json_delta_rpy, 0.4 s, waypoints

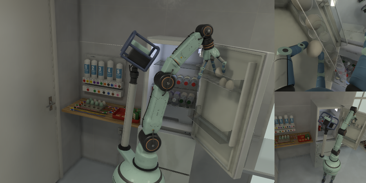R 354 -90 698, 44 -15 -89, -24 93 -28, 95, tips 0 -45 147, 97 56 127, -6 7 148. Base. Camera -633 -905 925, 47 83 -31, 88 -47 7

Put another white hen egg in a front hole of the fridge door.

{"arm": {"position": {"x": -3.5, "y": -1.5, "z": -25.3}, "rotation": {"roll": 1.6, "pitch": 5.4, "yaw": 0.1}, "grip": 0.56, "thumb": {"thumb_x": 0.0, "thumb_y": 11.0, "thumb_z": -1.8}, "index": {"index_x": 0.7, "index_y": 0.3, "index_z": -0.8}, "middle": {"middle_x": 3.3, "middle_y": -10.8, "middle_z": -3.9}}, "base": {"forward": 0.1, "left": 0.0, "turn_left": 0.0}}
